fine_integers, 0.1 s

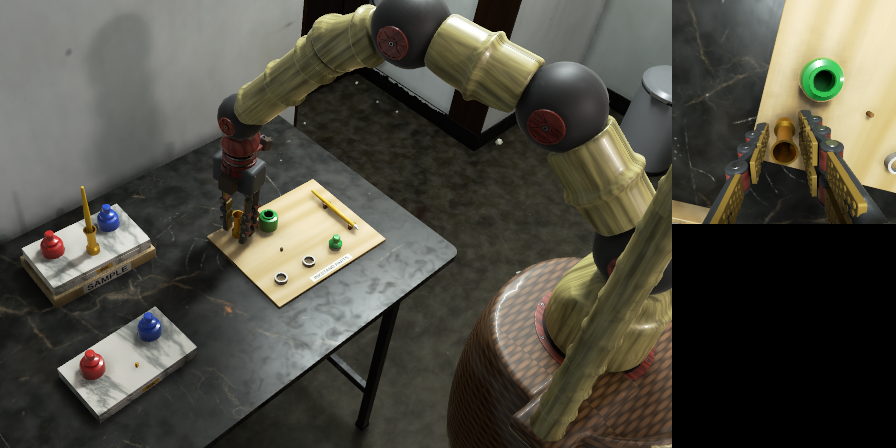R 692 200 786, 1 1 -100, -93 -36 -1, 34. Base. Camera -181 818 1899, 49 -50 -71, -63 -77 11
69172,20007,78553,-25867,17677,-29,3378,0,0,0

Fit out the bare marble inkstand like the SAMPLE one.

69143,19937,78526,-25879,17680,-15,1723,0,-8,0
